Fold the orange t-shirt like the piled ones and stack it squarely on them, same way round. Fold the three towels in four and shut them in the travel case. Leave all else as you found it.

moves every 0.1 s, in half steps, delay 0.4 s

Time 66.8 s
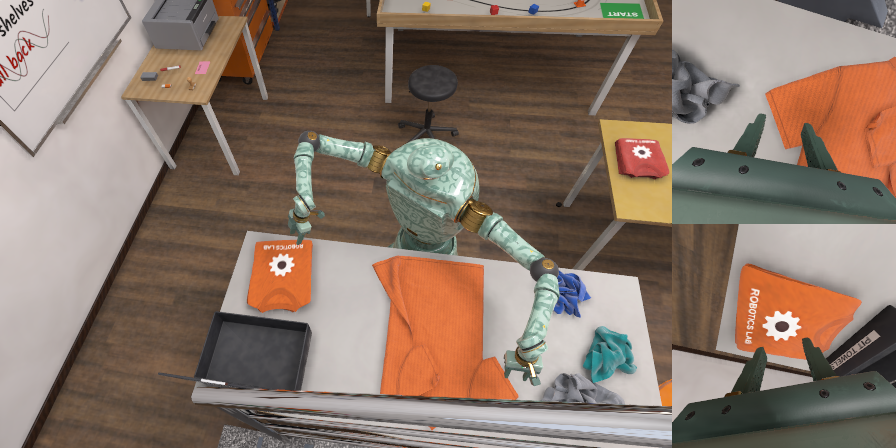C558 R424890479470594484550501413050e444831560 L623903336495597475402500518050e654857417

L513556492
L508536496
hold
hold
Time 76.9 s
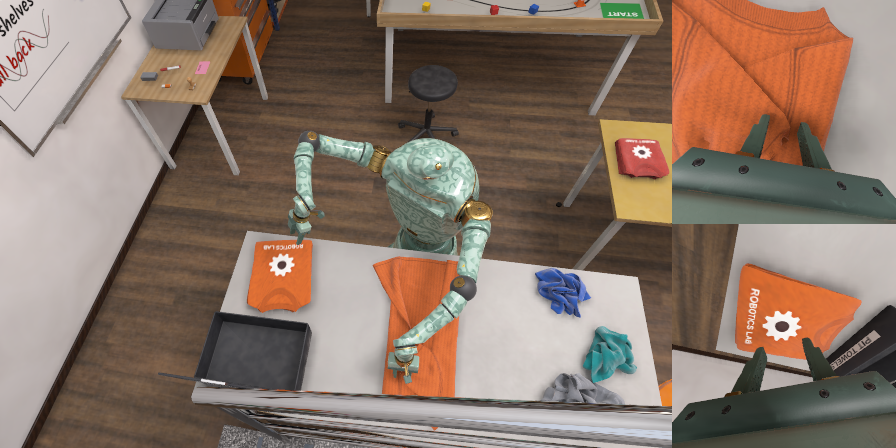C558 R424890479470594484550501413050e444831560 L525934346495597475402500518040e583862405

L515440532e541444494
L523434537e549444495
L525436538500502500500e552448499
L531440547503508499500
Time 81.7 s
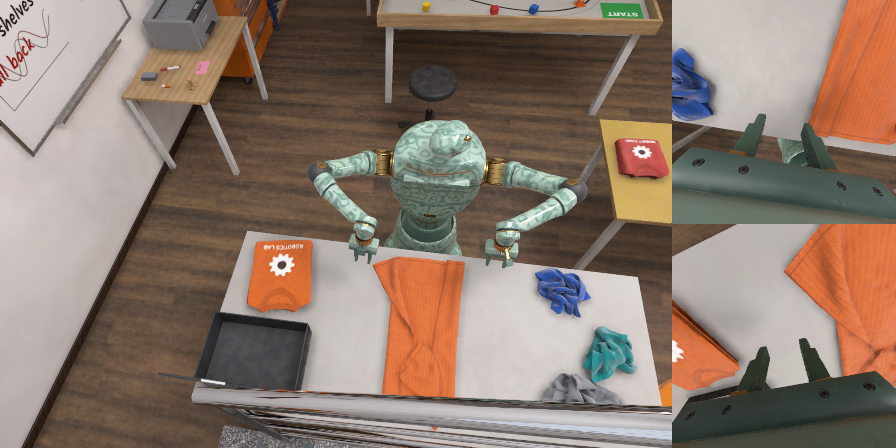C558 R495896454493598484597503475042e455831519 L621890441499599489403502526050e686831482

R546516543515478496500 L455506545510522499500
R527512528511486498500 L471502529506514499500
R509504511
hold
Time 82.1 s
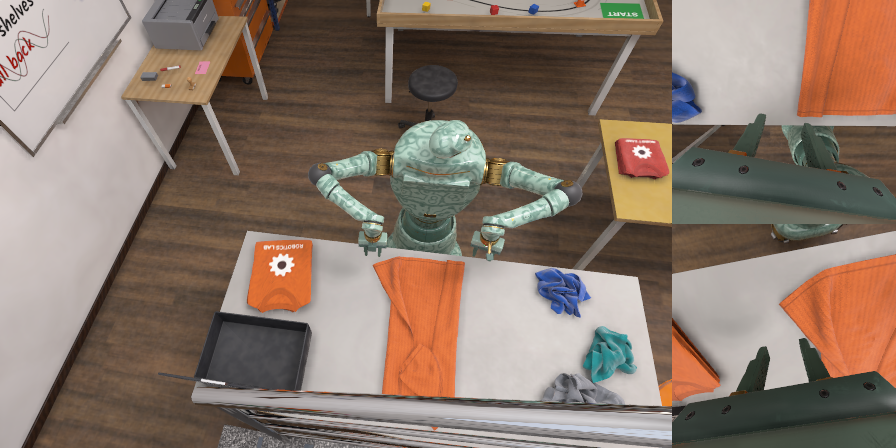C558 R506900463498600494600501492042e456832517 L610892451499600496409501542050e680828478

hold
R500498500
hold
L500500500
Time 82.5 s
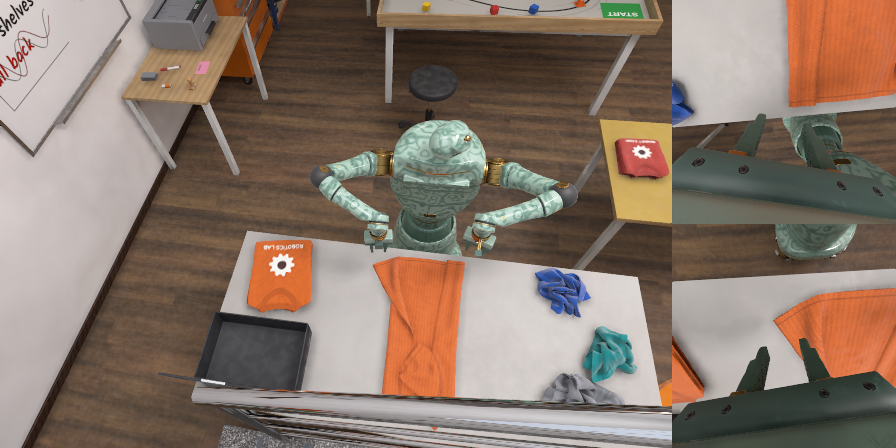C558 R511903468500600500600500500042e457832514 L605892456500600500413500550050e675827475

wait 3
R500528500500492500500
R498558499500484500500
R497572498500480500500
R498570496498480499500
R499568497498480499500
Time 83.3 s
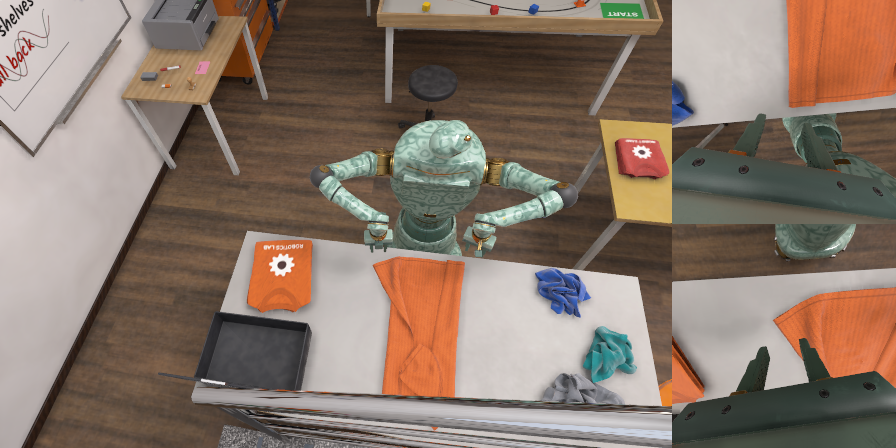C558 R511902468500600500600500500042e457832514 L605892456500600500413500550050e675827475

R498568499499480502500
R497570498499480502500
R497568498500480500500
R498562499
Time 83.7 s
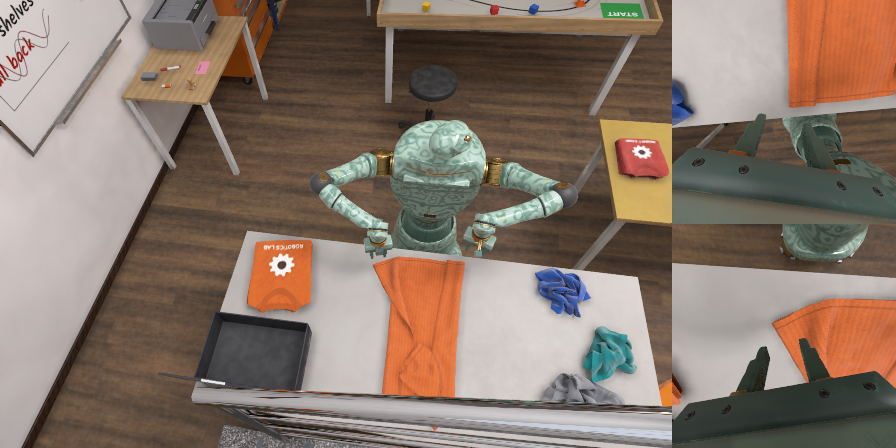C558 R510916467500600500599500513042e456840511 L605893456500600500413500550050e675827475

R502552501498496499500
R502534501
R500518500
R499510502e506498494
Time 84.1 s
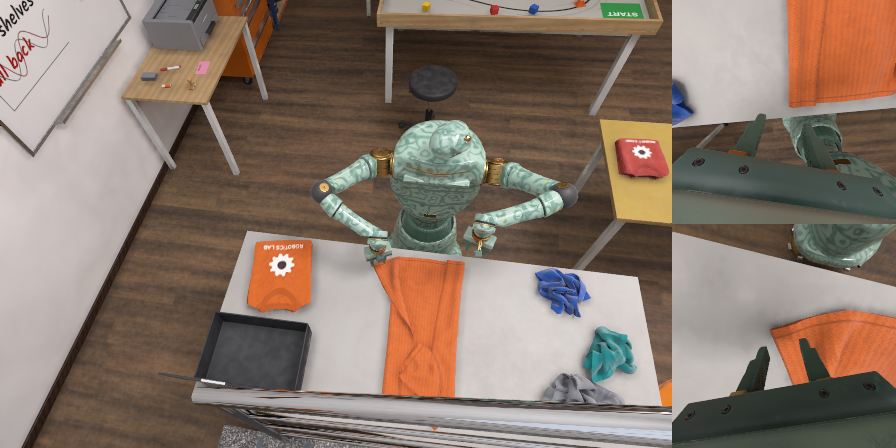C558 R510931466500600500596500527042e456849507 L605893456500600500413500550050e675827475

R499508502e506498494
R500504500e501502498
hold
hold
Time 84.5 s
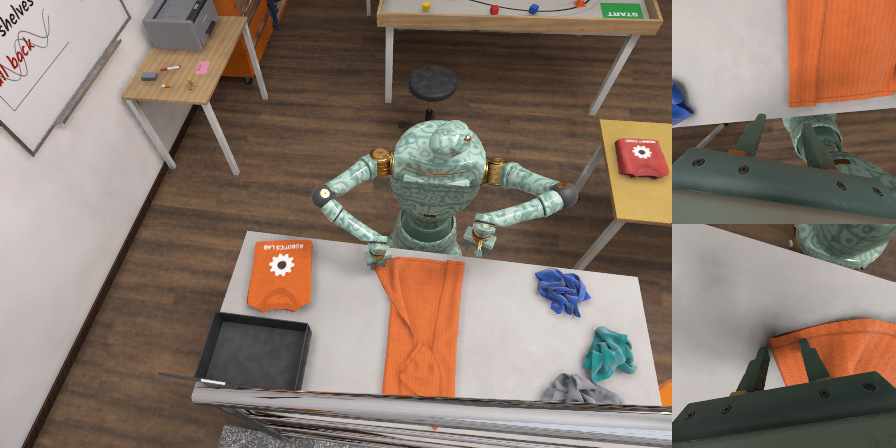C558 R510939466500600500596500529042e456854506 L605892456500600500413500550050e675827475

R502504501499500502494
R503504502499500502488
R505504503
R505504503502500501494
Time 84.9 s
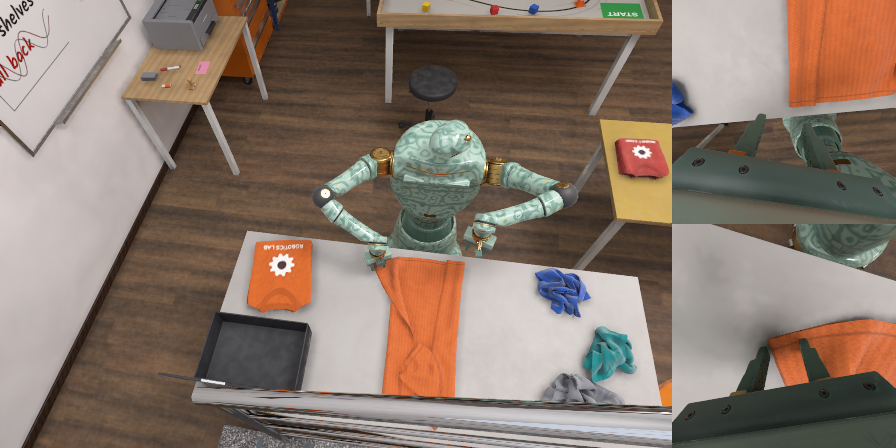C558 R510940466501600500596500529042e457854505 L605892456500600500413500550050e675827475

R505504503
R505504503500500500494
R505504503
R505504503500500500494
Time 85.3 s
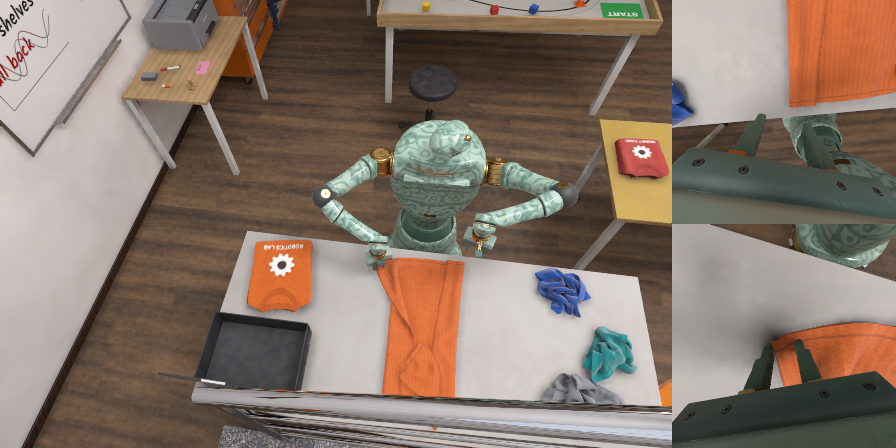C558 R511940466500600499596500529030e457854505 L605892456500600500413500550050e675827475

R505504503
R505504503500500500496
R505504503
R505504503500500500495
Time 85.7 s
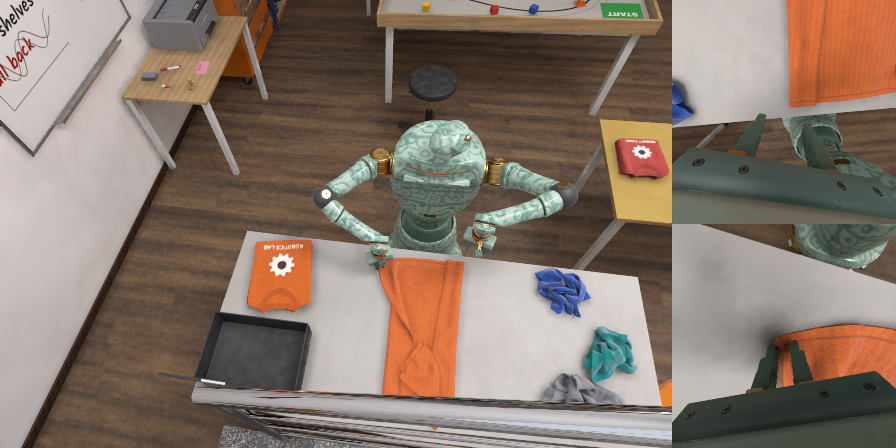C558 R511940467500600500596500529018e457854504 L605892456500600500413500550050e675827475

R505504503
R505504503
hold
hold
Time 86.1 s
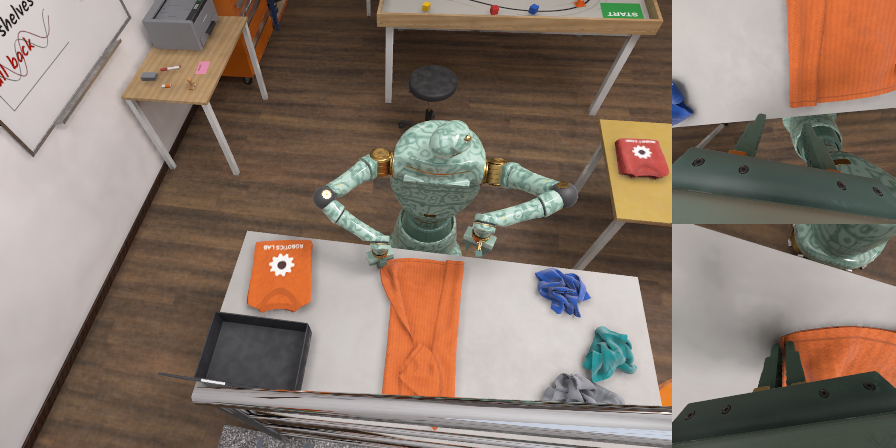C558 R512940467500600500596500529007e458854504 L605892456500600500413500550050e675827475

hold
hold
hold
hold
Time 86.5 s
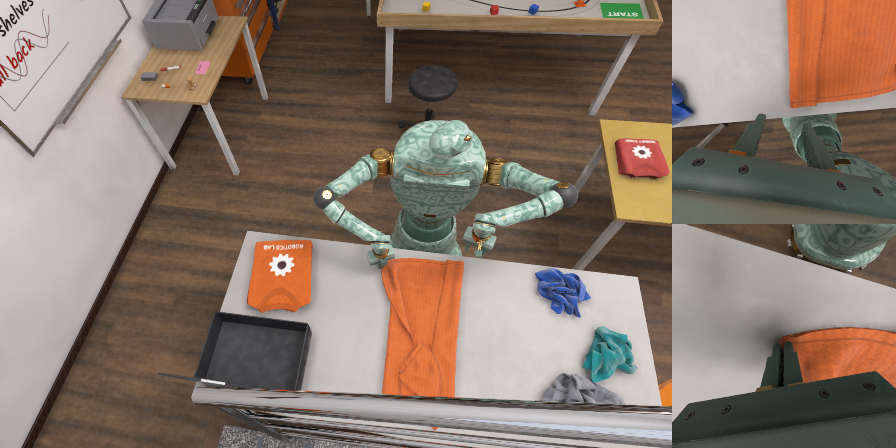C558 R513940467500600499596500530003e458854504 L605892456500600500413500550050e675827475

hold
R507478507502506501500
R515452510500512500500
R525438512500516500500
R533440515500520500500
R545446516501524506500
R552452516499526512500
R559462513499526519500
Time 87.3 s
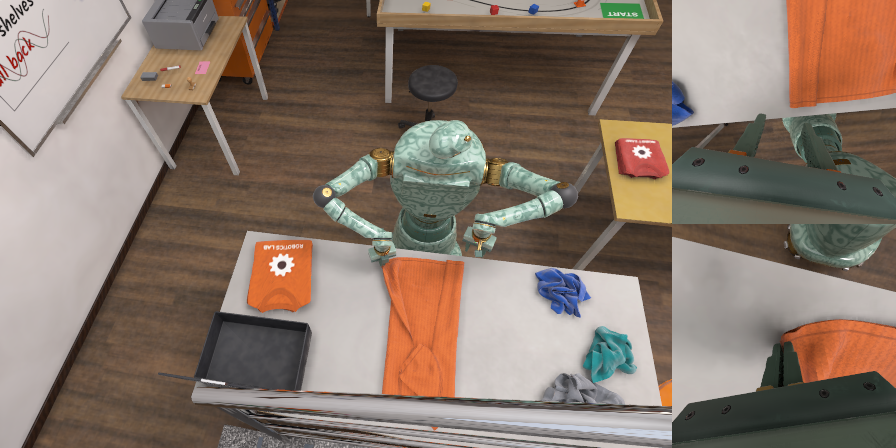C558 R515934468500600499597500524003e458851504 L605893456500600500413500550050e675827475

R563476511500526522500
R566492506500524524500
R564506502502524526500
R562518501502522526500
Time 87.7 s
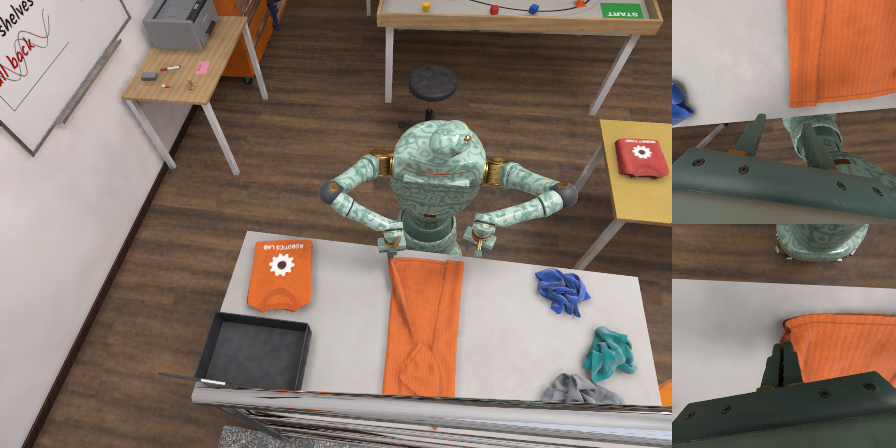C558 R525923471494600499600506507003e466840500 L605892456500600500413500550050e675827475

R556528499502518526500
R549536499502512526500
R542538499503504524500
R523524501
